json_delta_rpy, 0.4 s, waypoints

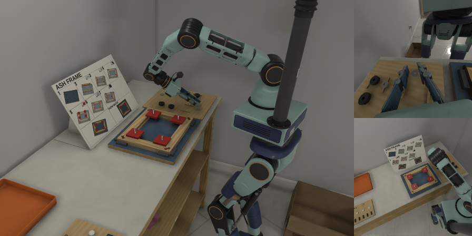R 390 -16 42, -64 -51 -57, -62 79 -1, 30. Base. Camera -371 1191 772, 51 -70 -50, -80 -61 4

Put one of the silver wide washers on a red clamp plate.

{"arm": {"position": {"x": 1.0, "y": -1.1, "z": -21.6}, "rotation": {"roll": 0.0, "pitch": 0.0, "yaw": 0.5}}, "base": {"forward": -0.1, "left": 0.1, "turn_left": 0.0}}
